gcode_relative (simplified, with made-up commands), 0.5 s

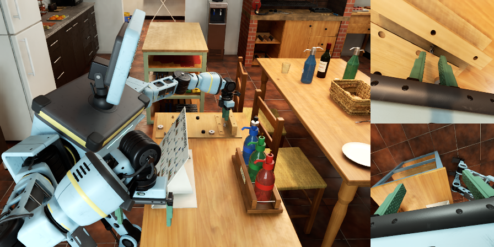R 421 -298 359, 0 -1 -100, -94 -34 0, 110. L 354 796 77, 1 0 -100, 65 -76 1, 26. Base. Camera 699 -749 941, -31 80 -50, 93 37 2

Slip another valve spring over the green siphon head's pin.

T2 G91 G1 X0.0 Y-0.2 Z-9.7
